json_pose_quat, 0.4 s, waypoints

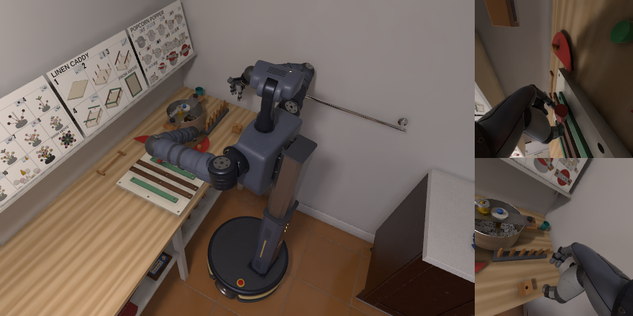R 410 -316 1123, 0 1 -100, 89 -46 0, 45, tips 15 17 124, 24 77 125, 6 77 125, -10 40 66, -21 39 59. L 545 147 907, -7 76 -64, -99 -13 -5, 21, tips 15 -22 124, 15 -72 126, 6 -44 74, -10 -40 66, -21 -39 60. Base. Camera -334 761 2090, 36 -56 -75, -79 -60 7
{"right": {"position": [0.410, -0.316, 1.123], "rotation": [0.003, -0.854, -0.520, -0.002], "gripper": 0.045, "thumb": [0.015, 0.017, 0.124], "index": [0.024, 0.077, 0.125], "middle": [0.006, 0.077, 0.125], "ring": [-0.010, 0.040, 0.066], "little": [-0.021, 0.039, 0.059]}, "left": {"position": [0.545, 0.147, 0.907], "rotation": [0.295, -0.687, 0.591, 0.302], "gripper": 0.021, "thumb": [0.015, -0.022, 0.124], "index": [0.015, -0.072, 0.126], "middle": [0.006, -0.044, 0.074], "ring": [-0.010, -0.040, 0.066], "little": [-0.021, -0.039, 0.060]}, "base": [0.000, 0.000, 0.000]}

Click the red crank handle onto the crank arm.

{"right": {"position": [0.410, -0.315, 1.123], "index": [0.024, 0.076, 0.125], "middle": [0.006, 0.076, 0.125]}, "left": {"position": [0.546, 0.147, 0.897], "rotation": [0.295, -0.687, 0.592, 0.301], "gripper": 0.016, "thumb": [0.015, -0.024, 0.124], "index": [0.015, -0.069, 0.126], "middle": [0.006, -0.043, 0.074], "little": [-0.021, -0.039, 0.059]}}
